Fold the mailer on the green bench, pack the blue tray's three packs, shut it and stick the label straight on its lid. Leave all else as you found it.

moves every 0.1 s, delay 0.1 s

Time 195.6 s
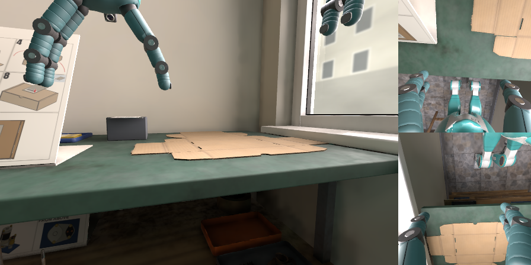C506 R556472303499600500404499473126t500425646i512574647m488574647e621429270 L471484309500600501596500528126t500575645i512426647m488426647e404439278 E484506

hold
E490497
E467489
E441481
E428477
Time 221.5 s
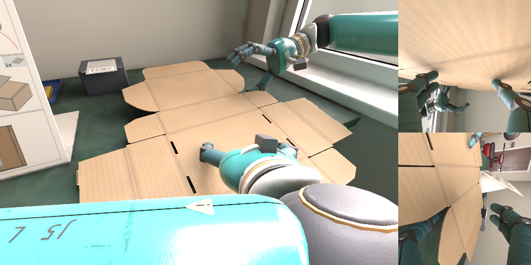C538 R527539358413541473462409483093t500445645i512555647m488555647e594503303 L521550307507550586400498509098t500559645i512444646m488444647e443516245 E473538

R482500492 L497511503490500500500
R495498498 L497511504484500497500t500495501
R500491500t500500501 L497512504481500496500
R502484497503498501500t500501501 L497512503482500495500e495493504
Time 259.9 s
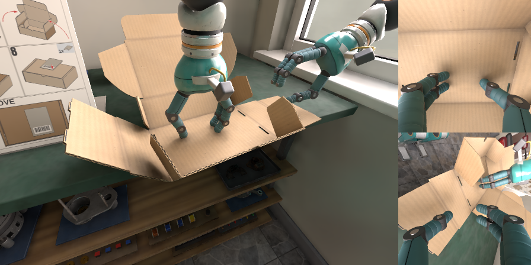C538 R553539344424562481436424508044t500469646i512530647m488530647e623494286 L503550324499600506408502462055t500537646i512465646m488464647e454477266 E473538

R506501502474512500500
R502503500473510498500 Lt500498499
R501503499472508496500 Li500479501
R501505499472507495500
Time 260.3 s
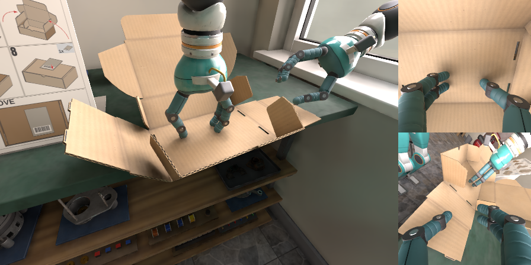C538 R555539344419551472442434548045t500468646i512531647m488531647e619495290 L502550324499600506408502462055t500536646i512465646m488464647e454477266 E473538

R501505499472507495500 Lt500499500
R500507498472507495500
R500508497472507495500 Lt500500501
R499509497472507495500 Li500478502
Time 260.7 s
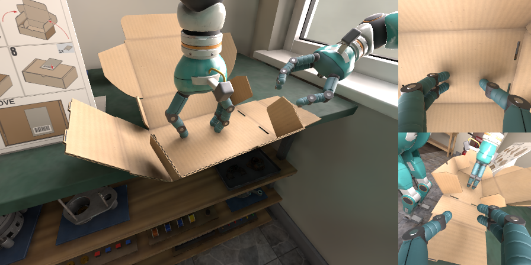C538 R556540343419543461445465576045t500468646i512531647m488531647e613496295 L503550324499600507408502462054t500535645i512465646m488464647e454477266 E473538

R498511496472507495500 Lt500501501
R498511496474507496500
R499507498484504497500
R500503500
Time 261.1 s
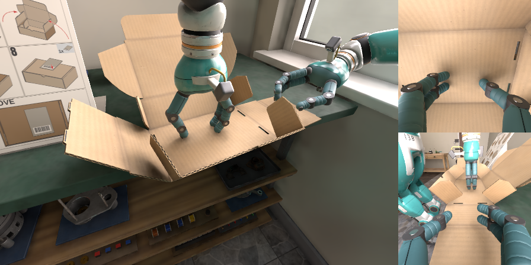C538 R555544341417532454452503588045t500468646i512531647m488531647e606500298 L503550324499600506408502462054t500535645i512465646m488464647e454477266 E473538

Lt500502501i500477502
hold
Rt500499500i500501500m500501500 Lt500503500i500477501
Rt500489502i500511502m500511502 Lt500503500
Rt500463500i500533500m500534500 Li500476501
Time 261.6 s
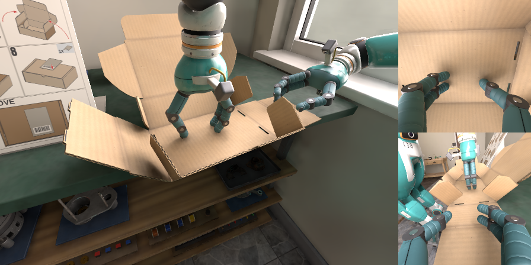C538 R555544340417530453453507588046t500468646i512531647m488531647e605501298 L503550324499600506408502462054t500536645i512465646m488464647e454477266 E473538

Rt500444490i500554492m500553492 Lt500503500
Rt500447482i500554485m500556482
Rt500463480i500541481m500538483 Lt500504501i500475501
Rt500481486i500523486m500523486
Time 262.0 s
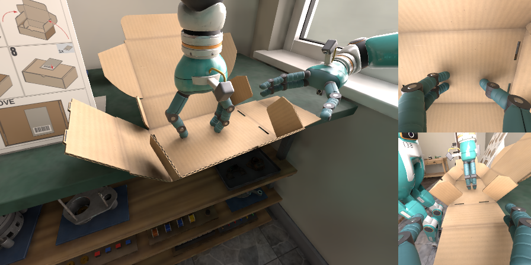C538 R555544340417530453453507588126t500411636i512586640m488587639e605501298 L503550324499600507408502462055t500536645i512465646m488464647e454477266 E473538

Rt500491493i500511492
Li500475501
Rt500498497
R498501502t500499499
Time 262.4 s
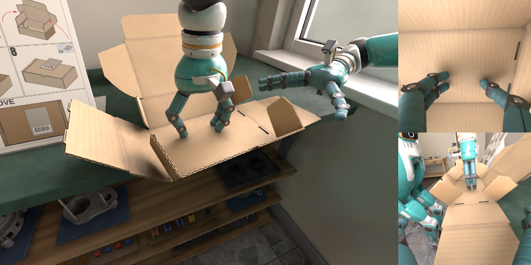C538 R555544340417530453453507588126t500398626i512602629m488602629e605501298 L503550324499600507408502462056t500537645i512464646m488464647e454477266 E473538

R483502504500497500500
R467504505500494500500
R459504506500492500500
R459504507500492500500 Lt500504501
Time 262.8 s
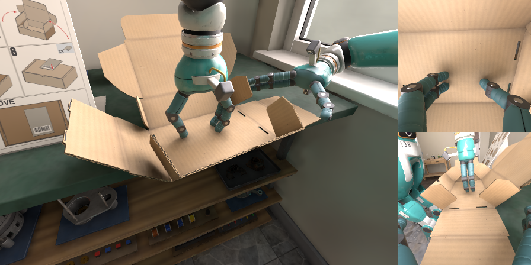C538 R546545341420530449448507585126t500398626i512602629m488602629e599502301 L503550324499600507408502462056t500537646i512464647m488464647e454477266 E473538

R460504507500492500500
R464504505501492500500 Lt500504500
R480505497503495501500 Lt500504500i500476500
R498506489506499502500e529506488
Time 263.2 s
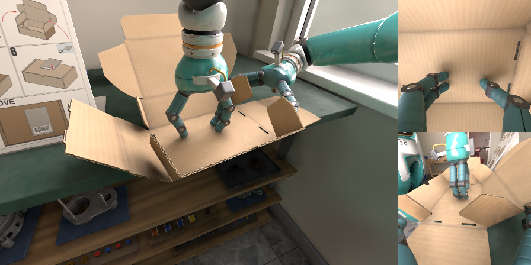C538 R530546343426530440438505579126t500398626i512602629m488602629e580501309 L503550324499600506407502462056t500537646i512463647m488464647e454477266 E473538

R510506484507501502500
R512506480508501503500
R512507477510501504500 Li500482501
R506506481507505503500i500498502 Lt500497500i500498501m500503500
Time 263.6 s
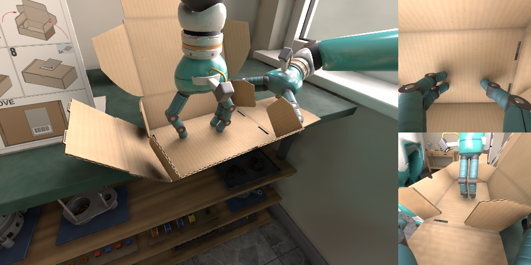C538 R533549335425535444439494579126t500398626i512604627m488602629e594504302 L503550324499600507407502462058t500538645i512461646m488464647e454477266 E473538

R498503488502510501500 Lt500493499i500504500m500506499
R493502494499512500500 Lt500491499i500507500m500507499
R492502495498512500500t500503502m500498501 Lm500504499
R493500498495508499500t500505504i500498502m500495503 Lt500493500m500501500
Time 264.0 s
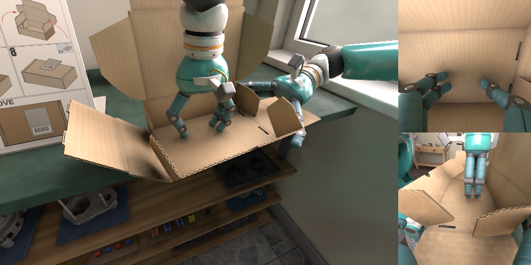C538 R531550331417536457451491586126t500398626i512605627m488602629e608506293 L503551324499600506408501462053t500537645i512462645m488469646e455477266 E473538

R497496501492503498500t500505504m500494503 Lt500496500i500504501m500498500
R498493503490501498500t500501500i500497503m500500501 Lt500498500m500497500
R498493503489500498500t500502502i500494505m500500501 Lt500499500i500503501m500497500
R498493503489500497500t500502501i500495504 Li500502501m500497500
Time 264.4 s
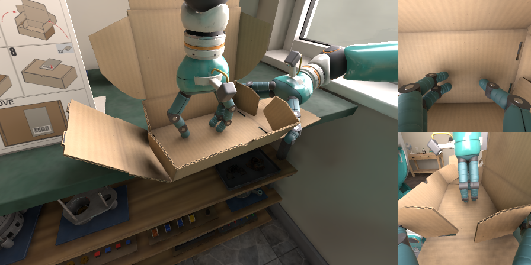C538 R530548331416533458456502590126t500401628i512604628m488598632e609506291 L503551324499600507408501462053t500536645i512463645m488468646e455477266 E473538

R498493504489500497500t500503502m500497501 L500510497t500499500
R499495502492500498500t500503502i500498501m500498501 L500501497t500500501m500498501
L500489497t500502501i500500502m500497501
Rt500502502m500499500 L500477499t500503500i500498501m500496500
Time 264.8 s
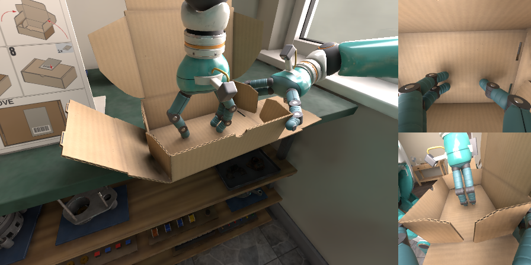C538 R530545331417530453456515588126t500403630i512600630m488596633e607505294 L503550323498600506408501462054t500536645i512464646m488465646e455477266 E473538

Ri500496503m500498501 L499470500501500500500t500498500i500502500m500503500
Rt500502502 L494467493503498498500t500495500i500505500m500505500
R500502500t500504503i500494504m500497502 L487462486506496495500m500505500e455477497
Rt500505503m500496502 L480460480508495493500t500495500i500505500m500505500
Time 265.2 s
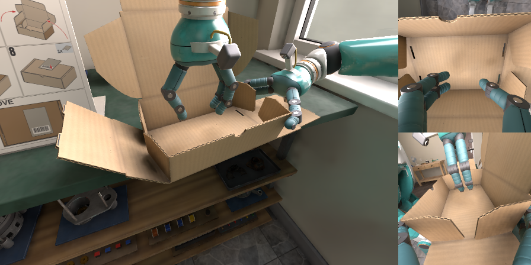C538 R530545331417530453456515588126t500404631i512598631m488595634e607505294 L502536322500600510408504460051t500534645i512466646m488467647e449471266 E473538

Rt500505504i500495504m500495503 L473462474509495490500t500495500i500505500m500505500
Rt500505504i500495503m500495503 L467467469510495488500t500499500i500501500m500501500
Rt500503502i500497502m500497502 L459472465511497486500t500495499i500504499m500504499
Ri500497501m500497501 L454478464512498485500t500499500i500501500m500501500
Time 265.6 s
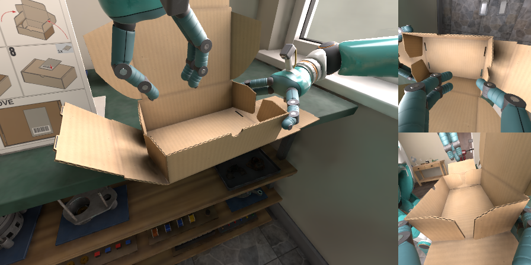C538 R530545331417530453456515588126t500408634i512594634m488591636e607505294 L490520311513596526414524456043t500530645i512470647m488471647e421463259 E473538

Ri500499500m500497501 L451488465513498484500t500495499i500504499m500504499
Rt500499500 L451497467515498482500t500491498i500507499m500507499e433516422
Ri500501499m500498501 L453508471516497478500t500501500i500501500m500500501
Rt500499500m500499501 L456517475517496476500i500499501m500498501
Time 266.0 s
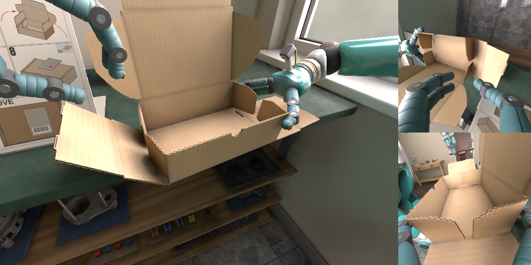C538 R530545331417530453456515588126t500407633i512593634m488590636e607505294 L469515297535581546425554462031t500524644i512475646m488476646e390467232 E473538

Ri500499500m500501500 L459529478517496476500
Ri500499501 L464537480516496478500
L473539484513496482500
Rm500500499 L481538489509497485500
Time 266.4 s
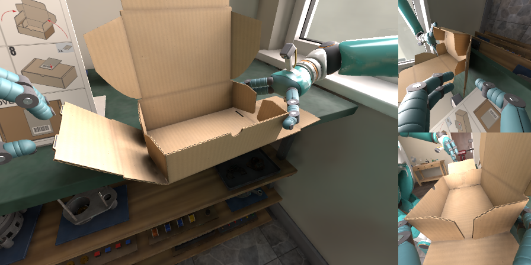C538 R530544331417530453456515588126t500406633i512593634m488591636e607505294 L453527289554553565450583475039t500529645i512473647m488473647e377478195 E473538

L485536492507497488500
L488522496505497493500
Rm500501500 L496508498502499497500
L500501500
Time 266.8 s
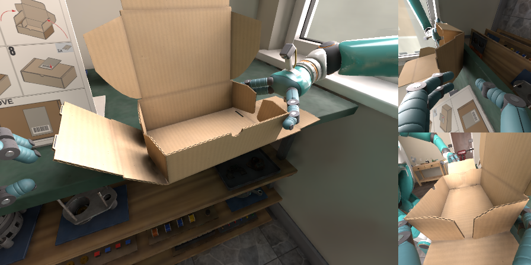C538 R530545331417530453456515588126t500406633i512594634m488590635e607505294 L447538286558538571463591481039t500529645i512473647m488473647e377477190 E473538

hold
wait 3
L501500499
R499500499
L500500499
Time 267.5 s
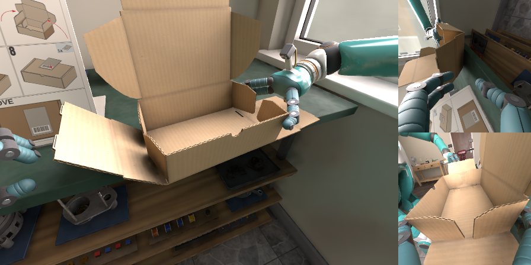C538 R530545331417530453456515588126t500406633i512594634m488592635e607505294 L447538286559538571463591481039t500529645i512473647m488473647e377477191 E473538

R500500499
hold
hold
L512519505503499496500
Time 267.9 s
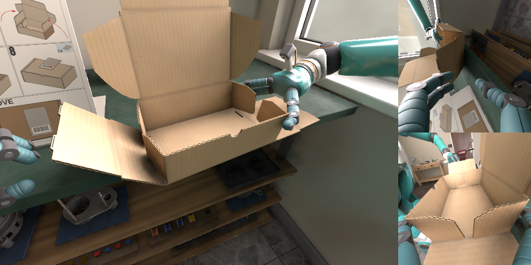C538 R529545331417530453456515588126t500406633i512594634m488592635e607505294 L447538285559539571463591481039t500529645i512473647m488473647e377477191 E473538

L522532510504498494500i500499500m500499500
L523515513499501500500
L518484516494505507500e508520503
L518472516492506511500e505508512
